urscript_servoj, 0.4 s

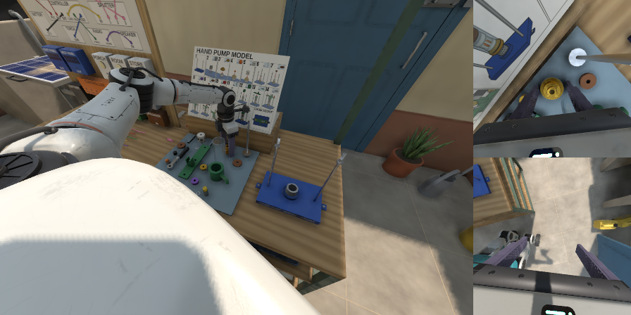R joints 145 74 -111 109 -64 115 -142, 337 -381 367, 0 0 -100, 0 -100 0, 128. L joints 85 58 -108 64 98 -69 -14, 509 493 23, 0 0 -100, -31 -95 0, 70. Torso joints 365. Base. Head 45 46. Camera 128 57 556, 50 49 -71, 70 -71 0
servoj([2.5347, 1.2886, -1.9415, 1.9070, -1.1248, 2.0072, -2.4718]) # right
rq_move(0) # right
servoj([1.4822, 1.0189, -1.8842, 1.1133, 1.7062, -1.2020, -0.2367]) # left
rq_move(115) # left
set_torso([0.365])
set_base([0.000, 0.000, 0.0000])
set_head([0.7803, 0.7942])

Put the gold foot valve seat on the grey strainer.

rq_move(160) # left
set_base([0.000, 0.000, -0.0002])
